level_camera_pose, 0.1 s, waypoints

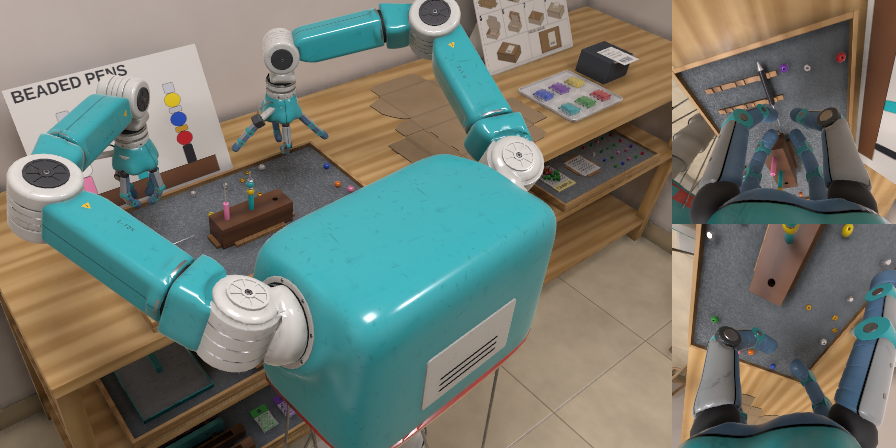R -73 766 1148, 1 100 0, -32 0 95, 23, tips 0 -18 111, 96 0 109, 0 18 111, -95 0 110. L -325 781 979, 1 100 0, -92 1 38, 24, tips 0 19 123, 18 0 123, 0 -18 123, -18 0 123. Base. Camera 930, 4 65 76, 100 -6 0
R482692537501600500468500595023t500500500i500500500m500500500r500500500 L419695495501600500408501538024t500500500i500500500m500500500r500500500 B500500500

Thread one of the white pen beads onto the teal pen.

R482702548500600501504499600023r498500498 L419695495501600500407501537023
